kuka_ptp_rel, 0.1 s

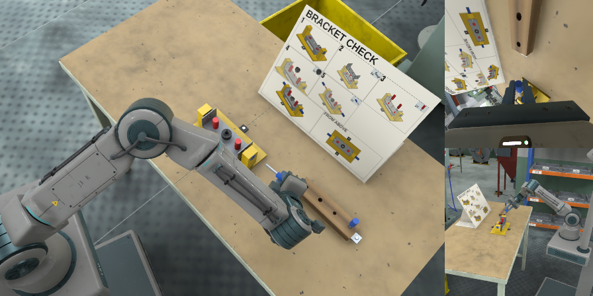R joints -9 59 -53 90 97 87 164, 678 -86 83, 43 64 -64, -65 -27 -71, 15. Torso joints 518. Base. Camera 342 -366 1013, 23 41 -88, 89 -45 2

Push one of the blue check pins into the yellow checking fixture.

PTP_REL {A1 -0.01, A2 0.20, A3 0.78, A4 0.71, A5 0.38, A6 0.22, A7 -0.75}
GRIP(0.2)
